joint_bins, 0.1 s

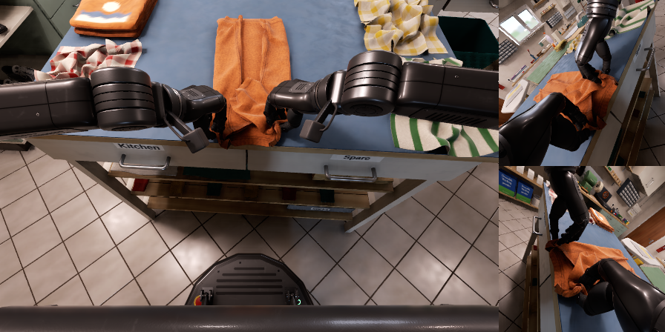R joints 90 49 -92 124 58 -50 37, 437 -66 876, 7 8 -99, 66 74 10, 2, tips 16 40 122, 21 57 124, 4 58 125, -12 54 122, -27 56 110. L joints 87 49 -88 131 49 -60 53, 419 71 883, 8 -7 -99, -78 61 -11, 1, tips 15 -35 124, 21 -51 126, 5 -52 125, -13 -46 122, -28 -49 109. Torso joints 230. Base. Head 0 56. Camera 111 0 1298, 47 0 -88, 0 -100 0

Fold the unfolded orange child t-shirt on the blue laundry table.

129 128 129 128 129 126 130 0 128 128 128 128 128 128 128 128 128 128 128 128 128 128 128 129 128 129 128 130 127 128 0 128 128 128 128 128 128 128 128 128 128 128 128 128 128 128 128 128 128 128 128 128
